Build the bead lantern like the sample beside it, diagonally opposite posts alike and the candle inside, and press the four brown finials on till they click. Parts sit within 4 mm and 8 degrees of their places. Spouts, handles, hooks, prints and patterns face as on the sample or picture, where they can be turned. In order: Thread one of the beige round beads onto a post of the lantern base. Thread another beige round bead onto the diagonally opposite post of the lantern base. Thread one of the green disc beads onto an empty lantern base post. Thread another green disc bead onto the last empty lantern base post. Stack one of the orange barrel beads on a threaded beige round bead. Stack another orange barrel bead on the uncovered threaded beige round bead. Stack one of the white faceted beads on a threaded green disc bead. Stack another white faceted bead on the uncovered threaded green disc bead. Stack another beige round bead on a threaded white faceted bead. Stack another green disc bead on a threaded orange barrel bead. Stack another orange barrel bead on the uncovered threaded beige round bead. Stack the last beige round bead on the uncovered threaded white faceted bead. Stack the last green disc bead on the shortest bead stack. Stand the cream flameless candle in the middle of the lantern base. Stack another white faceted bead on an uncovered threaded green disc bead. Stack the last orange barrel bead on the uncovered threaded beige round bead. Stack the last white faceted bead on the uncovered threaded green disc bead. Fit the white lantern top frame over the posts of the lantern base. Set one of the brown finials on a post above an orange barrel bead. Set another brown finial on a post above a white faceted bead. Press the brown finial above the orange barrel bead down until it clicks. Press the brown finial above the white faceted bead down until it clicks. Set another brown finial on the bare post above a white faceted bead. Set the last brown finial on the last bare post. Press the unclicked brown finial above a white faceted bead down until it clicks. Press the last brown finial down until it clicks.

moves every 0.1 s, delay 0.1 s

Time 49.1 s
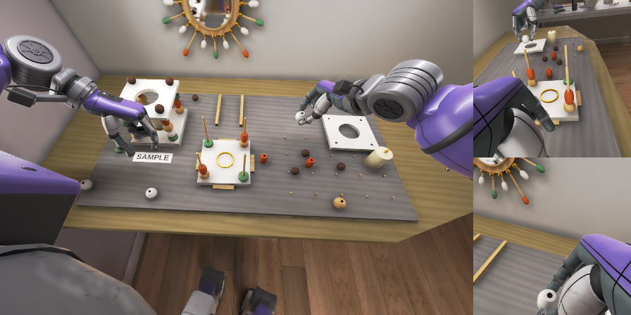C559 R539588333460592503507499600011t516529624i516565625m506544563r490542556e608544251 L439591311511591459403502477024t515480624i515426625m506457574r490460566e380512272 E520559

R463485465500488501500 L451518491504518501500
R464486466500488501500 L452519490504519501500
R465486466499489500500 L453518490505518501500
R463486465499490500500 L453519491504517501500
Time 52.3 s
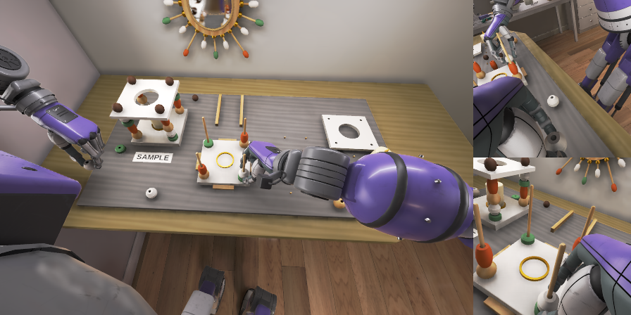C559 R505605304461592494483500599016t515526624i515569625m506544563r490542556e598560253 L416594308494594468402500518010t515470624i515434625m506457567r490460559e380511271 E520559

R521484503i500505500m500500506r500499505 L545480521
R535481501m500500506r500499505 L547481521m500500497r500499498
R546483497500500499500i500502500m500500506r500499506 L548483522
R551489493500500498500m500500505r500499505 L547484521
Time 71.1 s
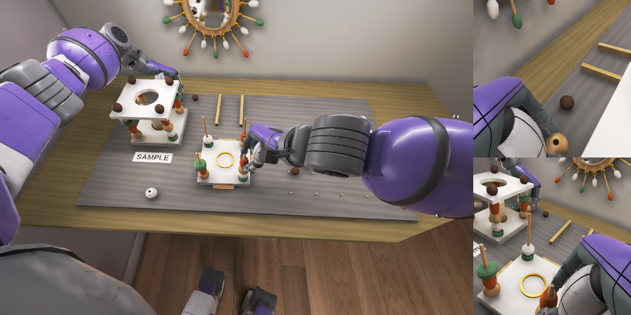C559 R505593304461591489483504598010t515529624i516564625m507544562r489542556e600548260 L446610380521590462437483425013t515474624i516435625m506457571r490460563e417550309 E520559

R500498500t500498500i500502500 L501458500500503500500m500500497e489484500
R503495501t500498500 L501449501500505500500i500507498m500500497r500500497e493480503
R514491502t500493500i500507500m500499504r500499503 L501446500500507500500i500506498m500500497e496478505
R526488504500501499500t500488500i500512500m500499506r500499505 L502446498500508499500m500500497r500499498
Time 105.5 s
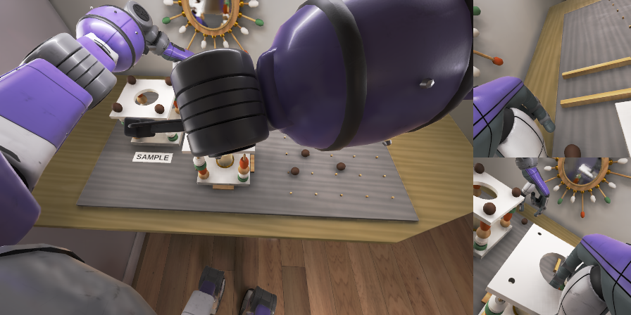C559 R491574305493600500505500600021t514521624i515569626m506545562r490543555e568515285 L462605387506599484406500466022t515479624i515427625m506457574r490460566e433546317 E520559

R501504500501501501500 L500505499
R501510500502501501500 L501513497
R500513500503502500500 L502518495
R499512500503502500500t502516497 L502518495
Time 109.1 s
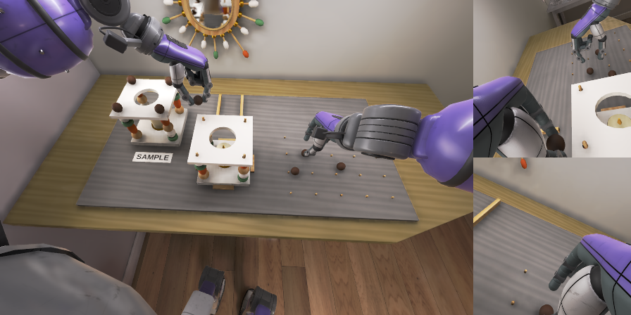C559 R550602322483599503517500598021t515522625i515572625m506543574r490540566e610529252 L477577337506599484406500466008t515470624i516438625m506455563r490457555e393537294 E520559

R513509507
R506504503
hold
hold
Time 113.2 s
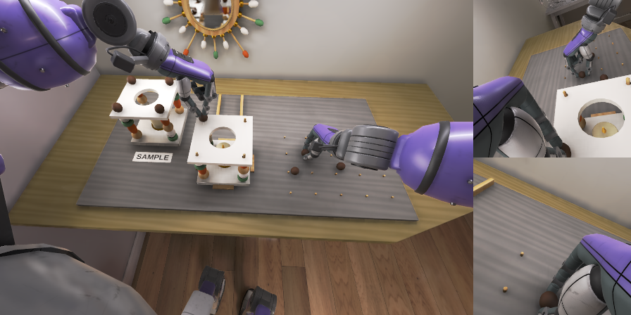C559 R551614324482598503517500598008t515531624i515564626m507544563r490542556e608536254 L480579332507599485406502466000t515468625i517452625m506456570r490460562e392538293 E520559

R500500502 Lm500500497r500500497
hold
Lm500500497r500499498
hold
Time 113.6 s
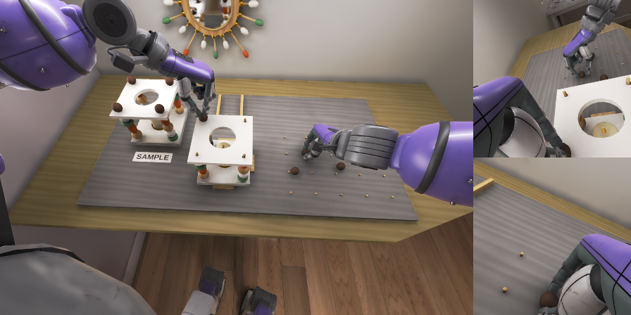C559 R551614325482598503517500598008t515531624i515564626m507545563r490543556e608536254 L480579332507599485406502466000t515468625i517452625m506456567r490459559e392538293 E520559

hold
R499498501 L499506499
R499494501 L500500500r500499500
R494485502 L500494501t501495498i500501499m500500502r500500501
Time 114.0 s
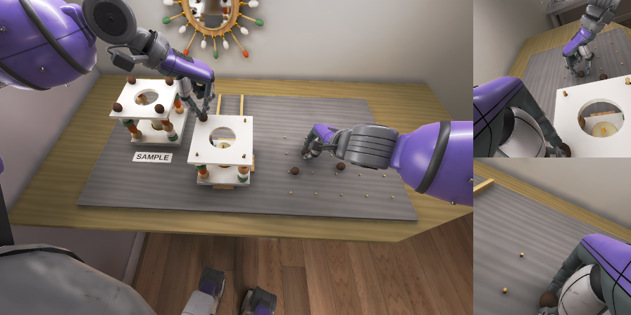C559 R551613325482598503517500598008t515531624i515564626m507545563r490543556e608535254 L480579332506598484406501466000t515466625i517453624m506456566r490459559e392538293 E520559

R488477502 L499490501t501495499i500496500m500500505r500501505
R477470503e492482515 L496487507500497500500t500504500i498484502m500500506r500501506
R468467503 L491486514499493499500t500511500i498480501m500500506r500501506
R462466504 L487488517498488498500t500517501i498478501
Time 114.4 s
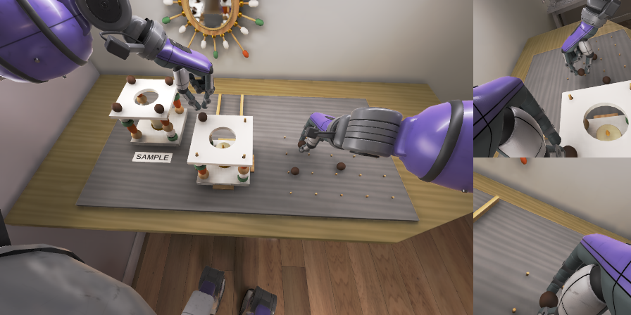C559 R542601326482598504517499598008t515531624i515564626m507545563r490543556e605529259 L478574335507598483408500462004t515468624i516441625m506456572r490460565e392537293 E520559

R461468504 L485491515498484498500t500513500
R461470504 L484492513498483498500
R461469505 L483493512498483498500
R461470505 L483494512498483498500
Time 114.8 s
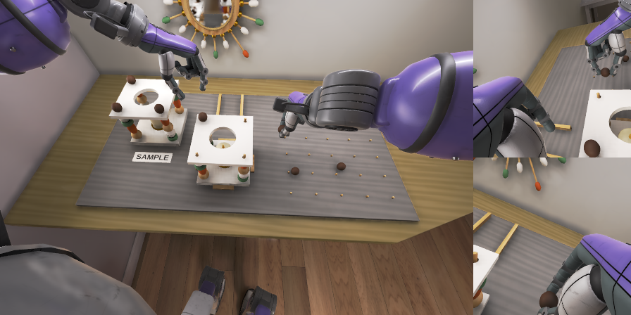C559 R525587328483598503518500598008t515531624i515564626m507545563r490543556e596523269 L472570341515597483420502441024t515480624i515426626m507456574r490460566e388533289 E520559

R462472505 L483495511499482498500
R468477504 L482495511499482498500
R478484502 L481495510498483497500
R489492501 L481495510498483497500
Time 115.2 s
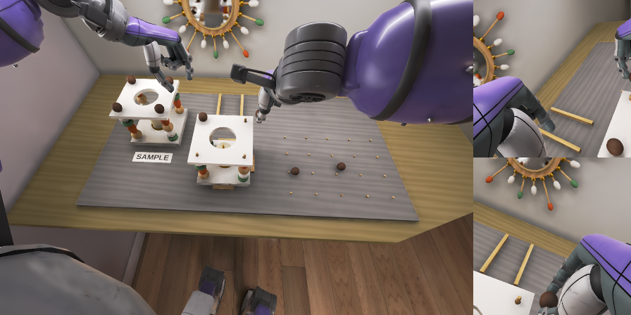C559 R512577329483598503518500598008t515531624i515564626m507545563r490543556e586518276 L464568346522596485438502422024t515480624i515426626m507456574r490460566e384528283 E520559

L482495510498482498500
L482495510498482498500
L481496510498483498500
L480497510498483498500
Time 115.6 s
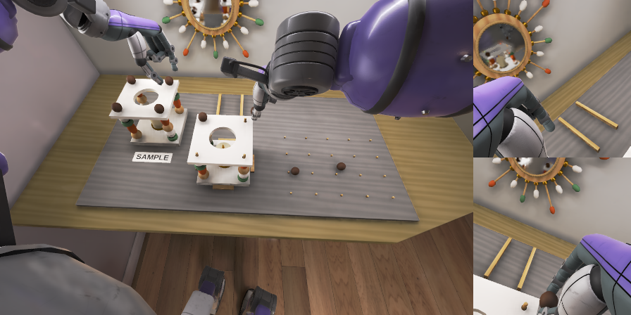C559 R511577329482598503518500598008t515531624i515564626m507545563r490543556e585517277 L456565350529595489460501408024t515480624i515426626m507456574r490460566e382523278 E520559

L481496510498484498500
Rt500509498i502490497 L480496510499487498500
L481497509499491499500
L488498506
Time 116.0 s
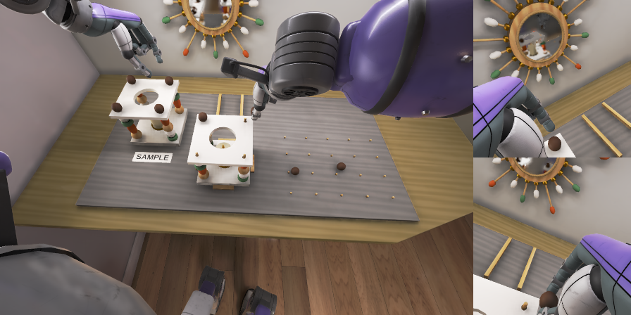C559 R511577329482598503517500598009t515530624i516563625m507545563r490543556e586517277 L448564354534594493479500402024t515480624i515426626m507456574r490460566e380520275 E520559

hold
hold
hold
hold
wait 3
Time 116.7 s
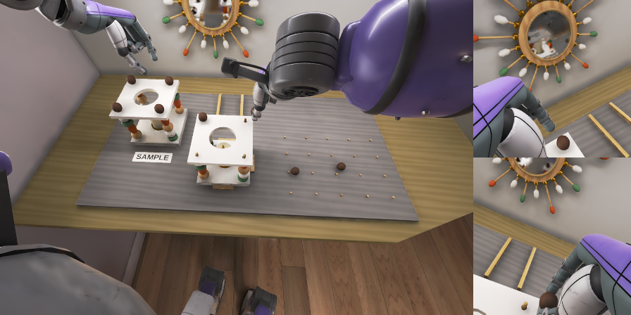C559 R511577329482598503517500598009t514530625i516563625m507545563r490543556e586517277 L447563355533594493479500402024t515480624i515426626m507456574r490460566e380520275 E520559

R493502500
R486503501500500499500e487498508
R485504501
R489504501t502510498i500492498
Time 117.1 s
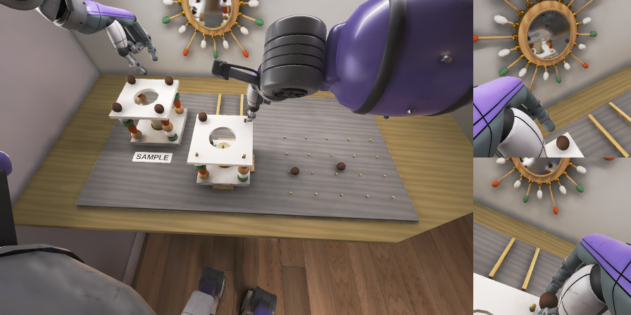C559 R507578330483599503517500598009t514530625i516563625m507545563r490543556e581517279 L447564355533594493479500402024t515480624i515426626m507456574r490460566e380520275 E520559

R495505500
R499504500
R500505500
R500506500t501507498i501493498
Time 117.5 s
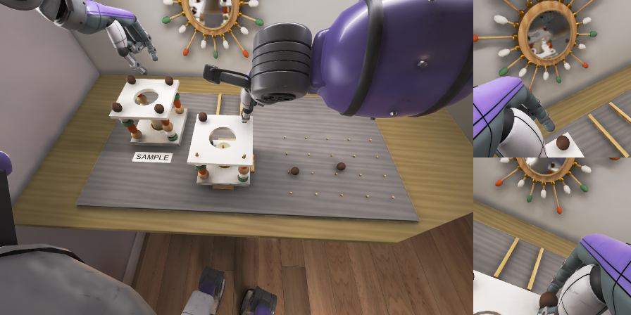C559 R505580330483599503517500598008t515531625i515563625m507545563r490543556e580518280 L447564355533594493479500402024t515480624i515426626m507456574r490460566e380520275 E520559

R500507500t500502499i500498499
R500507500t500499500i500501500
Rt500499500
R500501500t500498500i500502500
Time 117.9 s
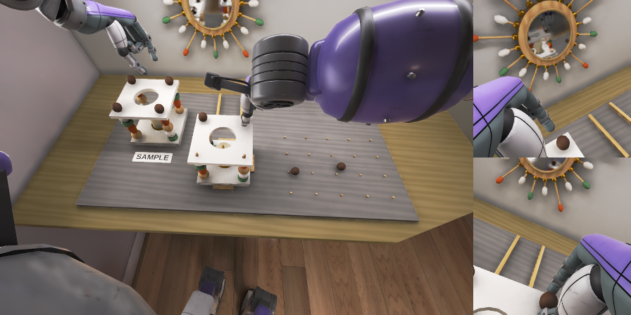C559 R505582330483599503517500598011t515529625i515565625m507545563r490543556e580520280 L447564355533594493479500402024t515480624i515426626m507456574r490460566e380520275 E520559

R500496501t500498500i500502500
R501493501t500504499i500498499m499499511r500497510
R501490501t501509498i501493498m499499510r500497509
R501490501t500503500i500498500m500500510r500498509
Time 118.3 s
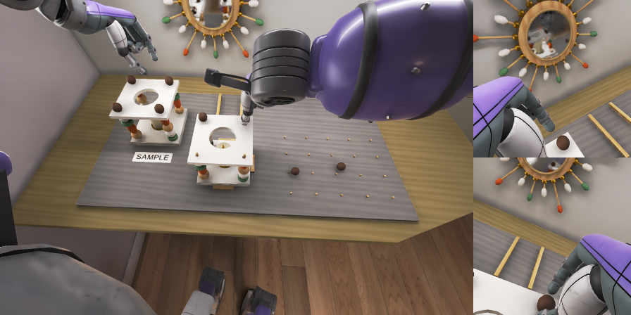C559 R505580330483599503518500598007t515531624i515564625m506543571r490540563e580518280 L447564355533594493479500402024t515480624i515426626m507456574r490460566e380520275 E520559

R501492501t500503500i500498501
Rt500501501i500499501
R500499500t500503500i500496500
Rt500504500i501495500
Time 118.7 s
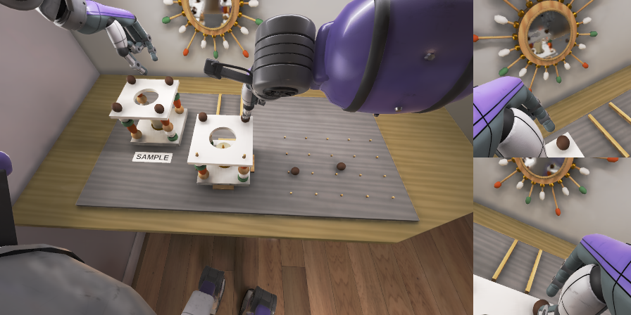C559 R506578330483599503518500598002t515535624i516560625m507544575r490540566e580517280 L447564355533594493479500402024t515480624i515426626m507456574r490460566e380520275 E520559

Rt500505500i501495500
Ri501495500
Rt500504500i500495500
R500501500t500504500i500495500
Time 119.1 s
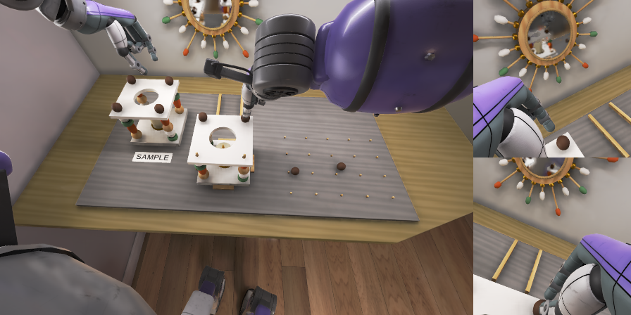C559 R506578330483599503518500598000t515539624i516555626m507544575r490540566e580517280 L447564355533594493479500402024t515480624i515426626m507456574r490460566e380520275 E520559

R500502500t499504500i500495500
R500504500t500505498i501495498m500500499r500500499
R500507500t500506498i501494498m500500497r500500497
R499510500t501509497i502492497
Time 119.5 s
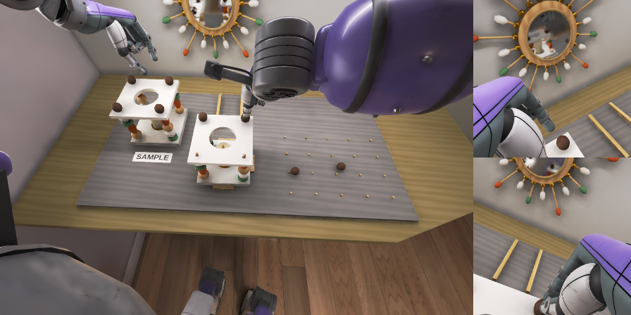C559 R505578330483598504517499598000t515540625i517551625m507544573r490540565e580518280 L447563355533594493479500402024t515480624i515426626m507456574r490460566e380520275 E520559

R500512500499500500500m500500497r500500497
R501515500i501495498m500500497r500500497
R501515500m500500497
Rm500500497r500500497
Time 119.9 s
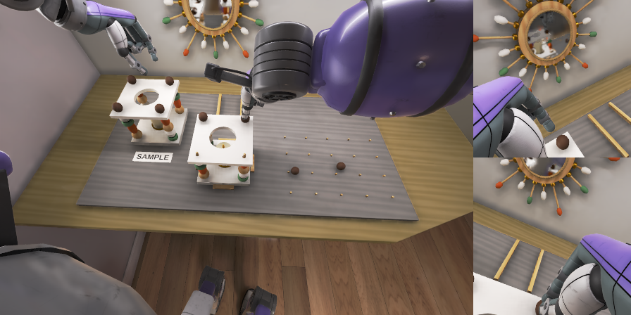C559 R505579331482598504517499599000t515539625i518549625m507544570r490540561e580519281 L447564355533594493479500402024t515480624i515426626m507456574r490460566e380520276 E520559

Rm500500497r500501498
Rm500500497
R501513500r500501499
R500507500r500501499
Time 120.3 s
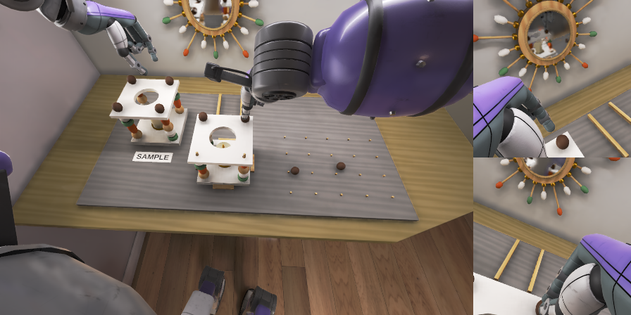C559 R505579331482598504517499599000t515539625i518549625m507544566r490541559e580519281 L447564355533594493479500402024t515480624i515426626m507456574r490460566e380520275 E520559

R500500500 L501501501t500498500i500502500
R500494500t500504498i499502500m500500502r500500501 L510501497t500496500i500505499r500500499
R501490500t500505499i499501500m500500506r500499505 L520502492t500498500i500502500r500500499
R509486499t500497499i498508500m500499507r500498507 L533504486500502502500t500497500i500504500
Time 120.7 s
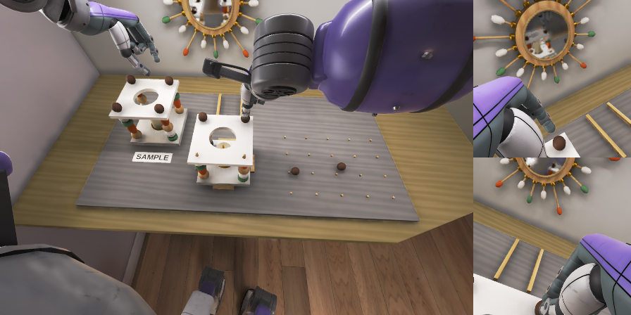C559 R505576330483599503517500598000t515539625i517550625m507544568r490541560e580517280 L452564353533594493479500402020t515478624i515429625m507456574r490460565e381521276 E520559

R520486498t500492500i498514501m500500506r500499506 L543506482500504503500t500501500i500499500r500500501
R533487499501501502500t500486500i498518500 L548507480501505504500r500500501
R543487499501501504500t500482500i499519500 L550507480501507505500t500501500e519524530
R548489500500501505500 L551507480500508505500e526525535
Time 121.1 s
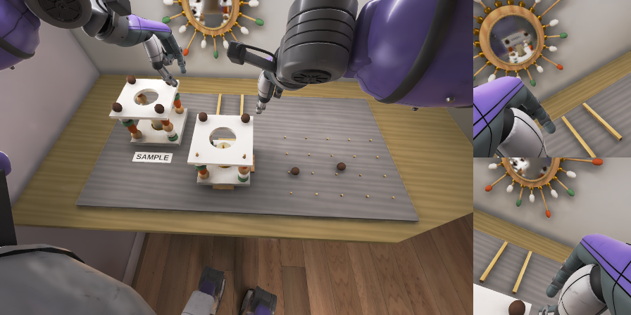C559 R518571330481598504518500598014t515527625i515567626m507544574r490540566e592514272 L471567345527596491472499404021t515478624i515429625m507456574r490460566e386530286 E520559

R550490501500500505500 L551507480500508505500e532525537
R549493501501500504500 L549508480500507506500
R550492502501501504500 L550506479501507506500
R549494502501501505500e525501464 L549507479500507505500
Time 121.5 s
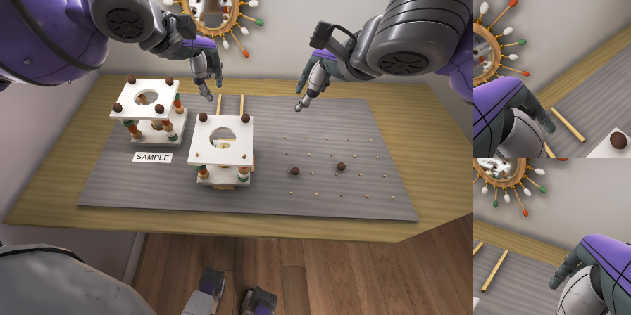C559 R538567330474596505519500598025t515519624i515574625m507544574r490540566e606515257 L491570336518598489462497407021t515478624i515428625m507456574r490460566e402541302 E520559

R550494503501501505500 L550507479500508505500
R549494502501501504500 L550507479500508506500
R546495502500501504500 L549507480501508506500
R537496502 L548508480501508505500e554506519
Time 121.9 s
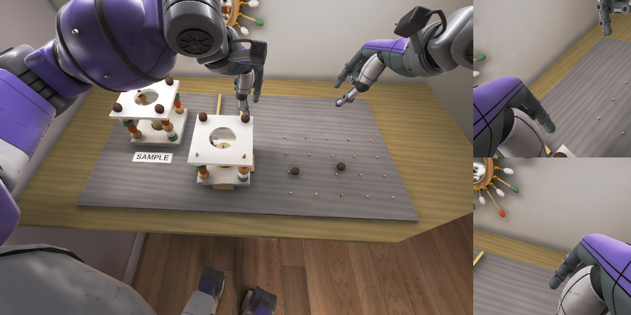C559 R559564331468594507520500598025t515519624i515574625m507544574r490540566e614516242 L513573327508599488452494413021t515478624i515428625m507456574r490460566e424548314 E520559

R526497502500500501500 L548510480500507505500e554504515
R513499501 L547514479500507505500e553506510
L544520479500508505500e550508504
L537529481501508505500
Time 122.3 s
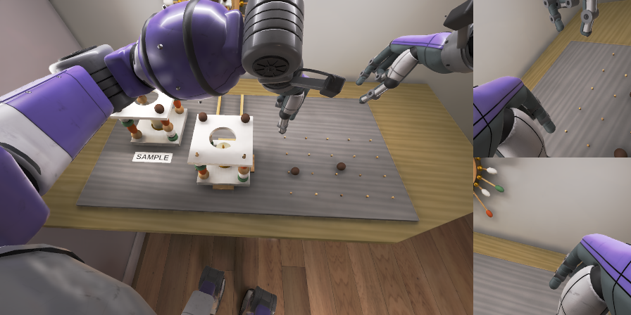C559 R566564331467594507520500598025t515519624i515574625m507544574r490540566e616517239 L532579319499599488443490418021t515478624i515428625m507456574r490460566e447550318 E520559

R499500500 L531538482501507505500
L520545486500506504500
L510546490500504503500
L502539493
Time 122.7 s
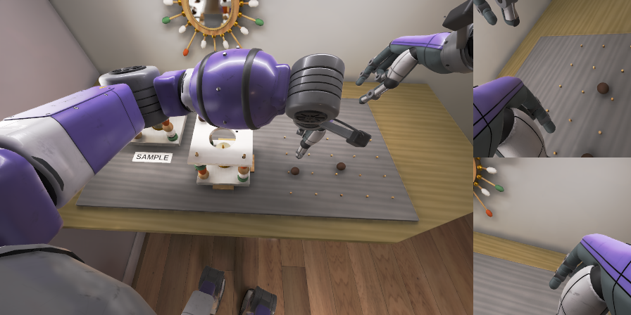C559 R566564331467594507520500598025t515519624i515574625m507544574r490540566e616517239 L541597313491599489437486423021t515478624i515428625m507456574r490460566e456558315 E520559

L499529495500501500500e496511494
L498516498
L499505500
hold
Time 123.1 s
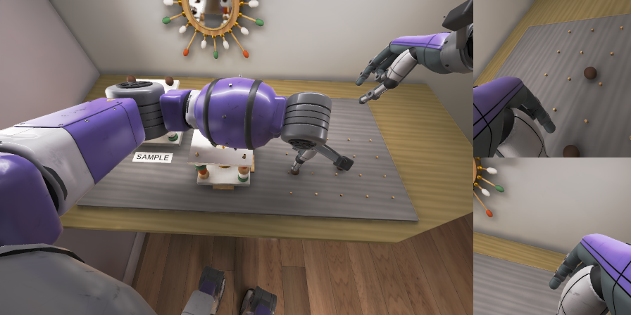C559 R566564332467594507520500598025t515519624i515574625m507544574r490540566e616517239 L541605311491599489436486424021t515478624i515428625m507456574r490460566e455561313 E520559

hold
R503510496500499499500t500503500i500498500 L499508499
R505521491500497499500t500505499i500495499r500500499 L499516498
R508534485500492497500t500503500i500498500r501500500 L499519497
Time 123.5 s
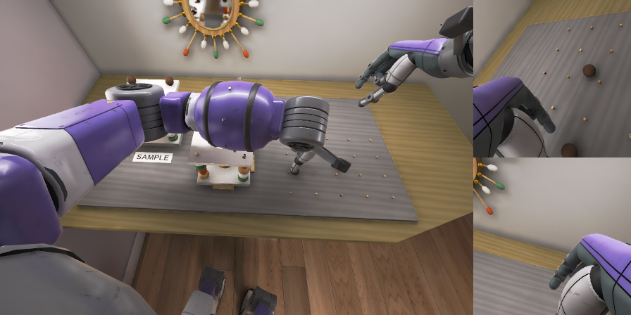C559 R567568330467594506518500598022t515521624i515572625m507544574r490540566e617519237 L541608311491599489436486424021t515478624i515428625m507456574r490460566e455563312 E520559

R511542482501488494500t500504500i500497500r500500499 L500517498t500498500i500502500
R512548480500485493500t500499500i500501500r500500501e505514485 L500514498t500495500i500504500
R511549479500485493500t500499500e503511489 L500508499t500496500
R511548480500485493500i500501500 Lt500496500i500504500
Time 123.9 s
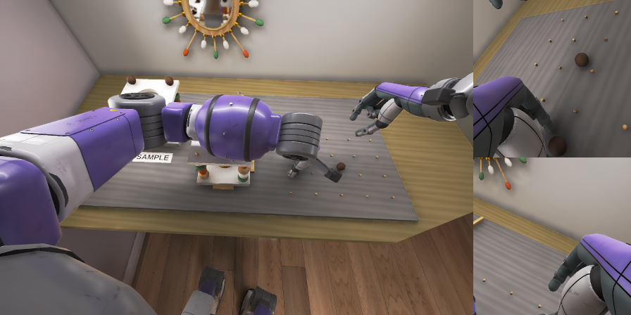C559 R572587321476597501498499600020t515523624i515571625m507544574r490540566e618525232 L541614310491599489436486424016t515475624i515431625m507456574r490460566e454566311 E520559

R511546480500486494500 L499502499t500497500i500504500
R510536484500490496500 Lt500497500
R507528488500495497500 Lt500497500i500505500
R503514494 Lt500497500i500505500
